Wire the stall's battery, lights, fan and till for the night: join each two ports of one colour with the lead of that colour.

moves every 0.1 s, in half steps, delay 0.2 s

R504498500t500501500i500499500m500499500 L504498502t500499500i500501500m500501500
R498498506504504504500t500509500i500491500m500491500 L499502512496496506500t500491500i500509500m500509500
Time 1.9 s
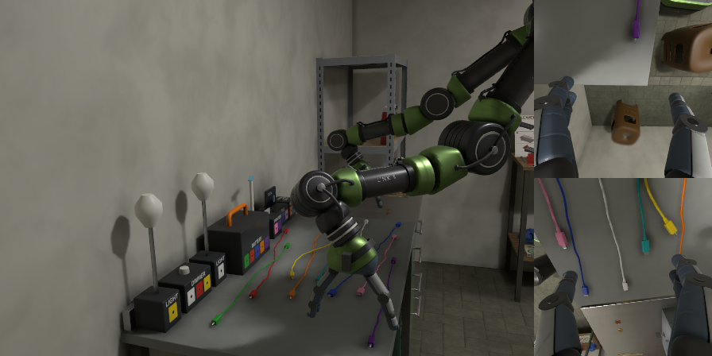C512 R578604637500600500409500542126t500425646i512574647m488574647e638518614 L537604439500600500591500458126t500575645i512426647m488426647e604532470

R491500513511508509500t500512500i500488500m500488500 L494510530491492515500t500488500i500512500m500512500
R481500521517516515500t500511500i500489500m500489500 L487516551485486525500t500489500i500511500m500511500
R475498527523520521500t500510499i500490499m500490499 L485518567484482533500t500489500i500511500m500511500
R474496531525524523500t500511500i500489500m500489500 L484514575484478539500t500489500i500511500m500511500
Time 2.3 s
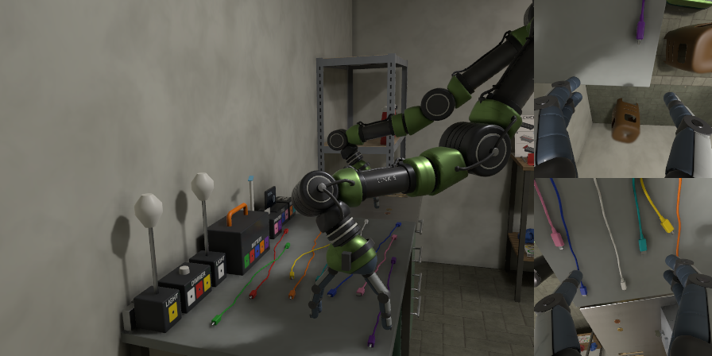C512 R577604638498600503410497544112t500435646i512563647m488563647e638518614 L536605441496600497592502460112t500565646i512436647m488436647e605533471

R474492531525526525500t500511500i500489500m500489500 L484508577484476541500t500489500i500511500m500511500
R475486529525526527500t500512500i500488500m500488500 L484498577486476543500t500489500i500511500m500511500
R477482527525526527500t500511500i500489500m500489500 L486490575490474543500t500489500i500511500m500511500
R481478527524528529500t500511500i500489500m500489500 L488482573492474542500t500489500i500511500m500511500
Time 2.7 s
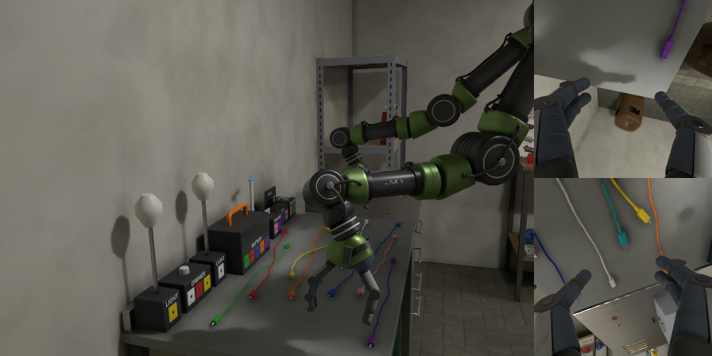C512 R572604643487598517418480553087t500447646i512551647m488551647e642523612 L533607452478597487594517470087t500553646i512449647m488449647e613539478

R485474525522528529500t500511500i500488500m500488500 L490476573496474542500t500489500i500511500m500511500
R489468523520528529500t500512500i500488500m500488500 L492468573498474542500t500489500i500512500m500512500
R493464520520530529500t500512500i500488500m500488500 L494462572500474542500t500488500i500512500m500512500
R497460518518530529500t500512500i500488500m500488500 L496456570504474544500t500488500i500512500m500512500
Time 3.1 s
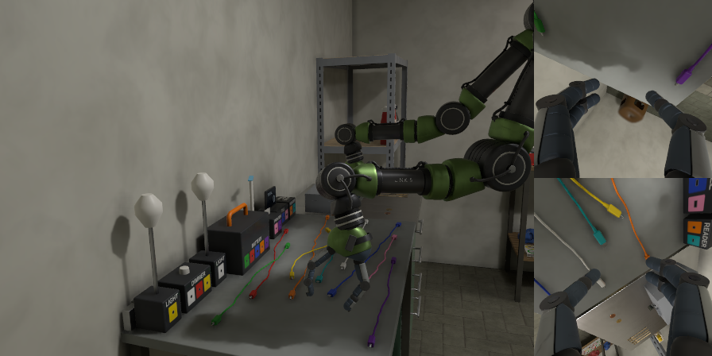C512 R568600647477592531431462561060t500461646i512537647m488537647e648529609 L530605463459589478591537481061t500540646i512461647m488461647e622544483

R501458516518530529500t500513500i500487500m500487500 L498452570506474544500t500487500i500513500m500513500
R505454516516530531500t500506499i500495499m500495499 L500446568510474544500t500494499i500504499m500504499
R507450514514530531500t500519493i500485495m500485495 L504442568512474541500t500481493i500515495m500515495
R513448511512530531500t500505498i500496499m500496499 L506438568516474539500t500496499i500503499m500503499
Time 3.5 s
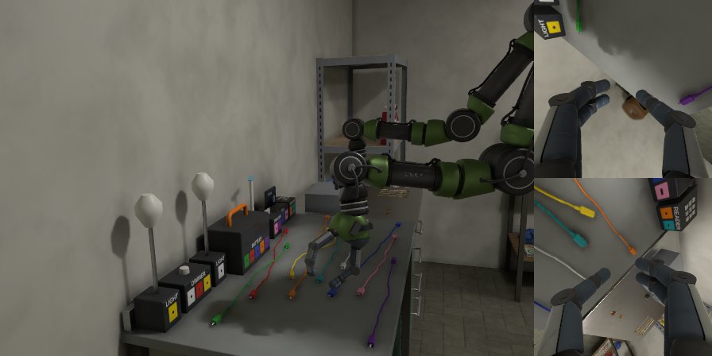C512 R567594651469584544448446566031t500476646i512523647m488523647e655535606 L528598474444578472582557494032t500525646i512476647m488476647e631547487

R514444507512530531500t500516494i500487496m500487496 L507434566518474539500t500484494i500513496m500513496
R520442505510530532500t500494503i500504502m500504502 L509430566520474539500t500505503i500498502m500498502
R522438503510530534500t500505499i500495499m500495499 L513428565522476537500t500494498i500505499m500505499
R526436501508530534500t500491504i500506503m500506503 L517426565526476537500t500508504i500495503m500495503
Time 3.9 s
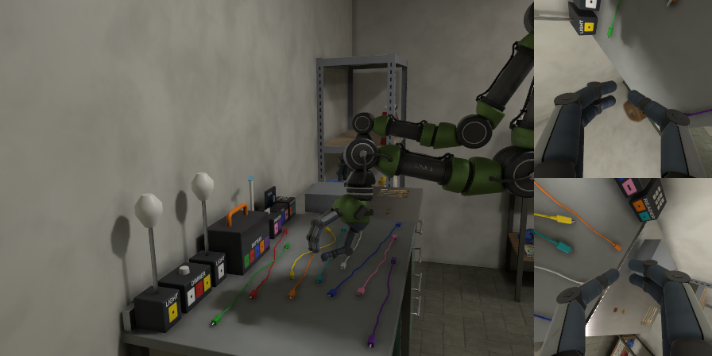C512 R569586653464575555469435569008t500489641i512513644m488513644e663540603 L528588485432567468567573510010t500512642i512485644m488485644e638549488

R530434498506530534500 L519424563528476535500
R534432498504530534500 L521424563530478534500
R538430496504528534500 L521422561532478532500t500503501
R542428494502528536500 L525422561534480530500
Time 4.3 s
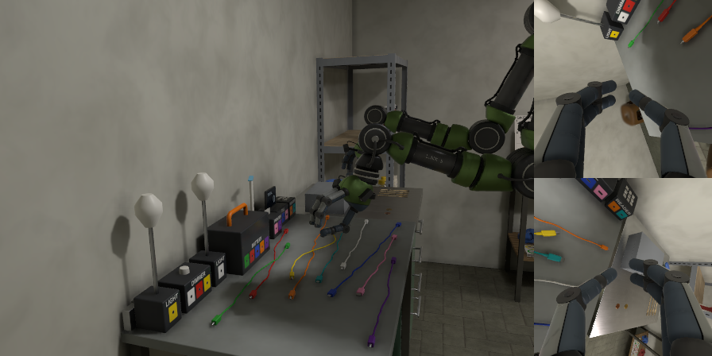C512 R572576653461567564493429570019t500482645i512518646m488518646e671544600 L530577495425557467549582528019t500518645i512482646m488482646e645551489

R546426490502528536500 L527420559536480528500
R549424487500528536500 L529420559538482528500
R551422485498526536500 L533420558539482526500
R555422485496526538500 L535418558541484524500
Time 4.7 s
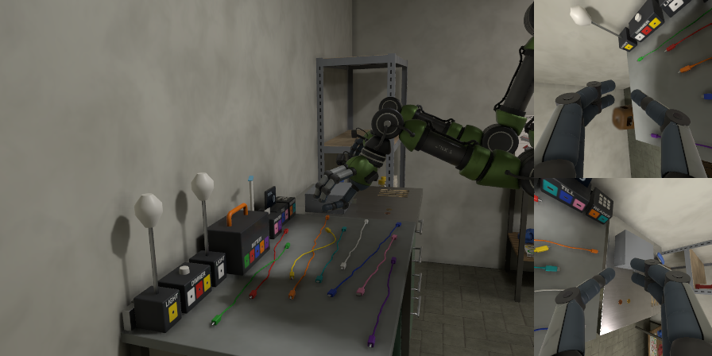C512 R578565652459559570517429569021t500480645i512519647m488519647e679548596 L533565504420550467532582548021t500520646i512481647m488481647e650551489

R557420483496524538500 L537418558543486522500
R561420481494524538500 L537418556545488522500
R563416479494524538500 L539418554545488520500
R565418477492522536500 L541420552547490518500
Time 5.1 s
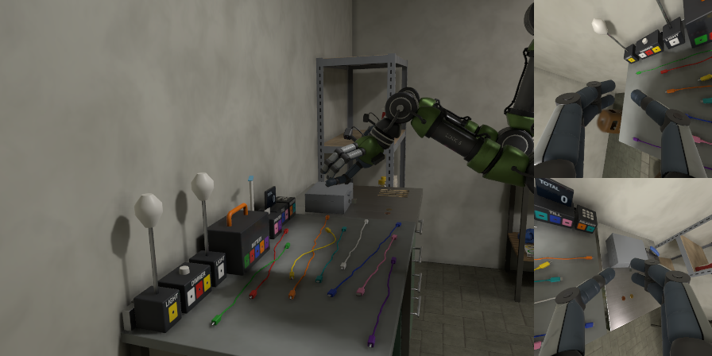C512 R586553650458552575540437566021t500480645i512519647m488519647e688550593 L538552513416546470516572567021t500520646i512481647m488481647e653551488

R565418477492520536500 L543420552547492516500
R563424477492518534500 L542426546545492514500
R559432479494516532500 L538432542541494512500
R545448484495512524500 L530450530530496508500
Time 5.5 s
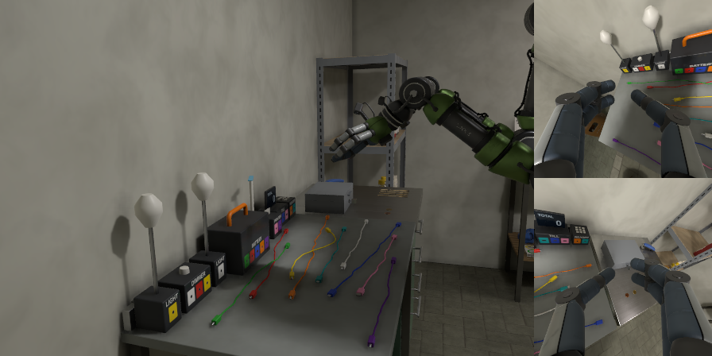C512 R596540647457547577558449563021t500480645i512519647m488519647e697551589 L544540522413544477506555584021t500520646i512481647m488481647e656552487

R527468489497508514500 L519468519
hold
hold
hold
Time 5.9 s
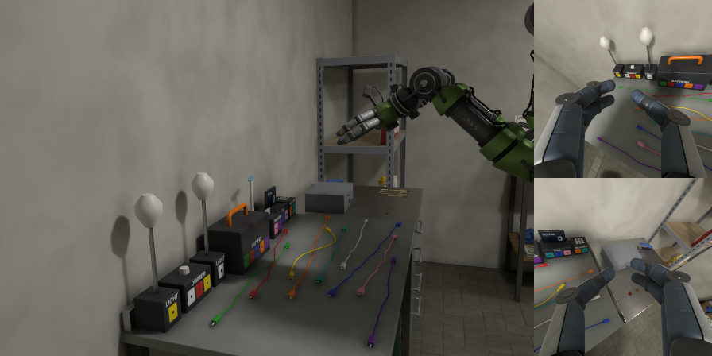C512 R603532645456544578568459561021t500480645i512519647m488519647e704552587 L548532527412544482502541591021t500520646i512481647m488481647e657552487

hold
hold
R504498500
hold
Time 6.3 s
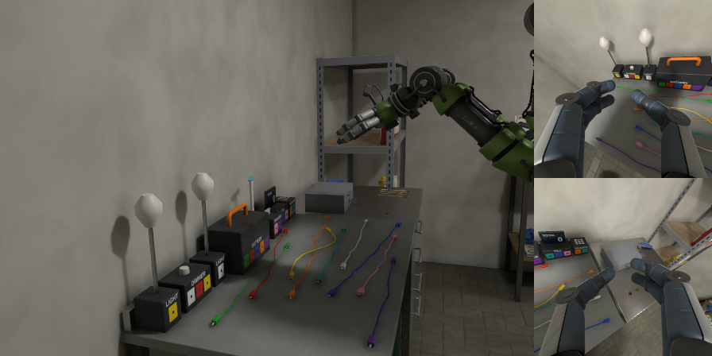C512 R603532645457544579569459560021t500480645i512519647m488519647e704552587 L548532527412544482502541591021t500520646i512481647m488481647e657552487

L504498498
L504498498
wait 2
B501500501
B509500505
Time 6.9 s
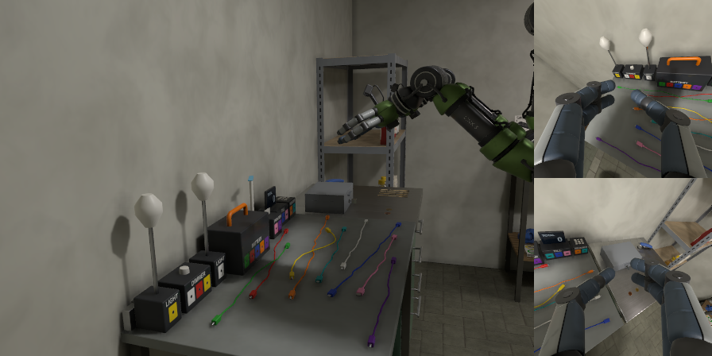C512 R603532645457544579569459560021t500480645i512519647m488519647e704552587 L549532527412544482502541591021t500520646i512481647m488481647e658552487

B523500512
B536499519
B541499523
B538499521
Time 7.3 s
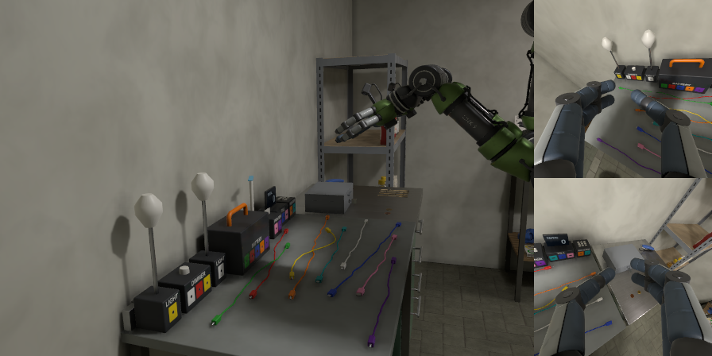C512 R597531644455543578567460562021t500480645i512519647m488519647e699552588 L546531525412543480499540591021t500520646i512481647m488481647e655552488

B528500515
B513500507
hold
hold
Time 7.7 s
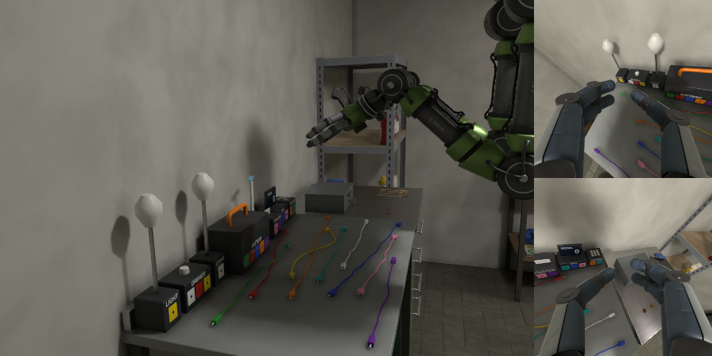C512 R573533647451545575563459566021t500480645i512519647m488519647e682552595 L528533525414545475495541591021t500520646i512481647m488481647e643552492

hold
hold
hold
hold
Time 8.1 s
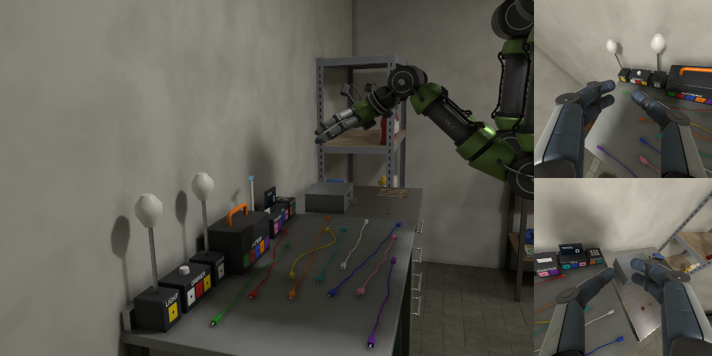C512 R579531644451543575564460565021t500480645i512519647m488519647e683552594 L534531523413543476494540591021t500520646i512481647m488481647e644552491

hold
hold
hold
hold
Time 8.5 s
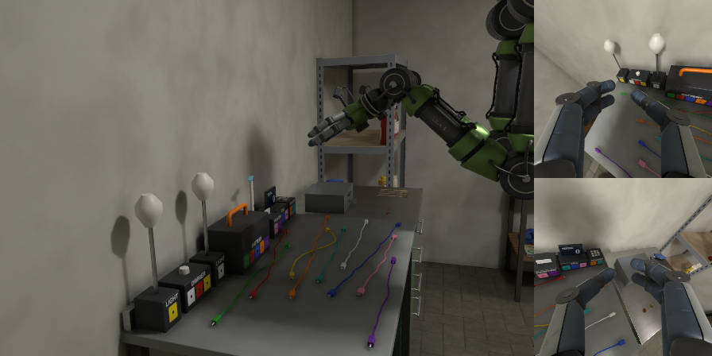C512 R575533646451544575564459565021t500480645i512519647m488519647e681552595 L530532524414544475495541591021t500520646i512481647m488481647e643552492

hold
hold
hold
R500502500 L500502500
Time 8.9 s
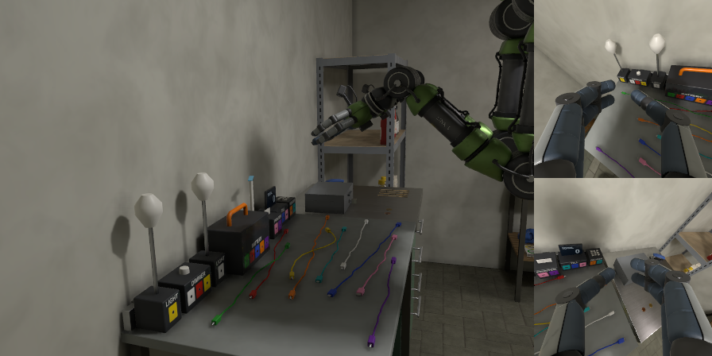C512 R577532645451544575564459565021t500480645i512519647m488519647e682552595 L532532524413544476495541591021t500520646i512481647m488481647e643552491

R504506498e500508500 L504506498e500508500
R506516498e500518500 L506516498e500518500
R506528498e498532500 L506528498e498532500
R504540500e498542500 L504540500e498542500
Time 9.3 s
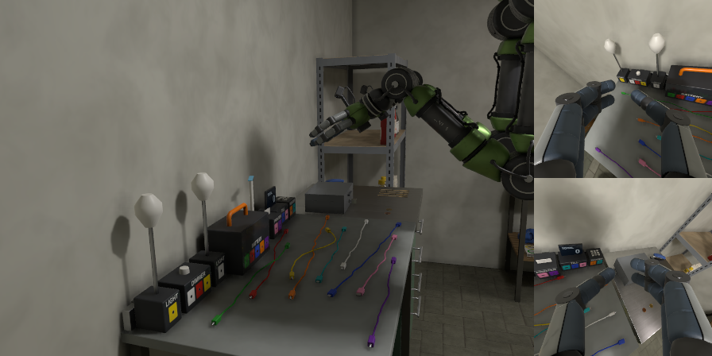C512 R576533645451544575564459565021t500480645i512519647m488519647e682552595 L531532524414544475495541591021t500520646i512481647m488481647e643552491

R502552500e500550500 L502552500e500550500
R500562500e504556498 L500562500e504556498
R502566500e506558498 L502566500e506558498
R502566498e506558498 L502566498e506558498
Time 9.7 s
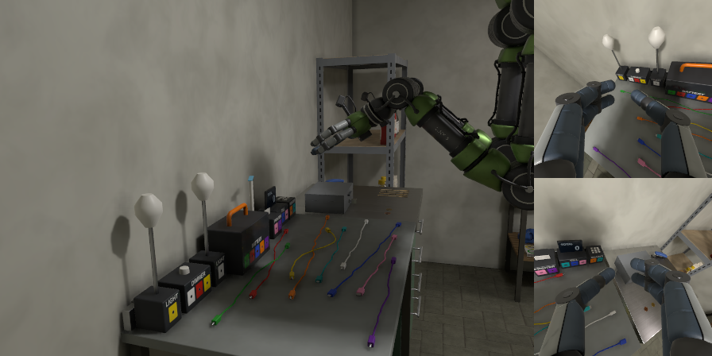C512 R577539645451544575564459565021t500480645i512519647m488519647e682557595 L532539524414544475495541591021t500520646i512481647m488481647e643557491

R504562498e504558500 L504562498e504558498
R504558498e500558500 L504558498e500558500
R502558500e498558500 L502558500e498558500
R502556500e498558500 L502554500e496558502
